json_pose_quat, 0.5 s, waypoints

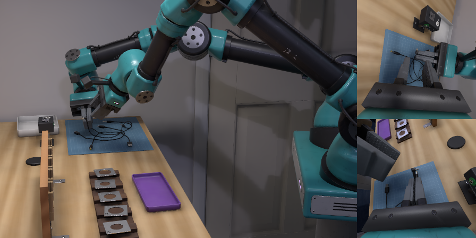R 780 -51 68, -28 78 -56, 96 25 -12, 2. L 737 -20 118, 65 -22 -73, 32 -79 52, 31. Camera 294 1461 537, 13 -95 -28, -99 -14 2
{"right": {"position": [0.780, -0.051, 0.068], "rotation": [0.402, -0.559, -0.682, -0.245], "gripper": 0.002}, "left": {"position": [0.737, -0.020, 0.118], "rotation": [0.208, 0.896, 0.250, 0.303], "gripper": 0.031}}

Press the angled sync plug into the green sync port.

{"right": {"position": [0.779, -0.052, 0.068], "rotation": [0.402, -0.560, -0.682, -0.245], "gripper": 0.000}, "left": {"position": [0.743, -0.021, 0.112], "rotation": [0.208, 0.896, 0.249, 0.303]}}
